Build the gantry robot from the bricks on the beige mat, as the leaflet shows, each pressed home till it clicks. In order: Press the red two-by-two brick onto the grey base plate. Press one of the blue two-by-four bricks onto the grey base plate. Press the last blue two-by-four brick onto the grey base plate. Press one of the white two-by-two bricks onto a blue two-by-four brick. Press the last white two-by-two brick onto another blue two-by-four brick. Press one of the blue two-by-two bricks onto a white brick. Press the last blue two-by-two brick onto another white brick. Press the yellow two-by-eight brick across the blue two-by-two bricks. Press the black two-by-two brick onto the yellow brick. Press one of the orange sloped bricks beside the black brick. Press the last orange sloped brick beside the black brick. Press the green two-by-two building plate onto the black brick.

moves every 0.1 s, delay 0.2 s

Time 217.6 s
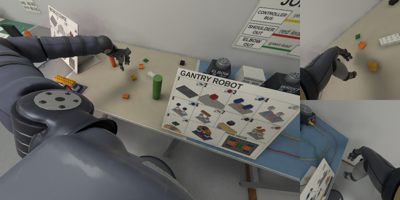C556 R619558277500600498590499457046t515516624i523577625m506577626r490540566l478539560e619507212 L462621391500600500471500404046t514484625i524422625m506423626r490460566l479461559e395550318 E537556

B500500456
R499500501 L498500500 B500500469
R498500502 B500500483
L497500500
hold
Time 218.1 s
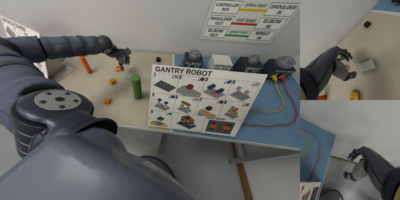C556 R619558277500600498590500457046t515516624i523577625m506577626r490540566l478539560e619507212 L462620391500600500471500404046t515484625i524422625m506423626r490460566l479461559e395550318 E537556

hold
hold
R501500500
hold
hold
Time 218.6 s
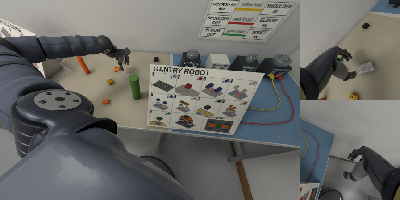C556 R619558277500600498590499457046t515516624i523577625m506577626r490540566l478539560e619507212 L461620391500600500471500404046t514484625i524422625m506423626r490460566l479461559e395550317 E537556

L501500501
L506500504t500502500i500498500m500498500
L513500509500499500500
L525501518500497500500
L536502527500496500500
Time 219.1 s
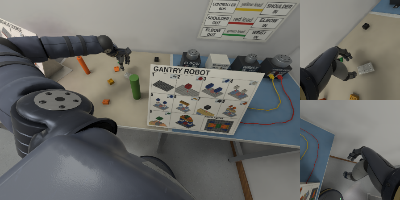C556 R619558277500600498590499457046t515516624i523577625m506577626r490540566l478539560e619507212 L463621392500600500471500404048t514485625i524421625m506422626r490460566l479461559e395550318 E537556

L545502533500495500500
L550502536501494500500
L552502537501494500500
L552502538501494500500e560519530
L551501538501494501500
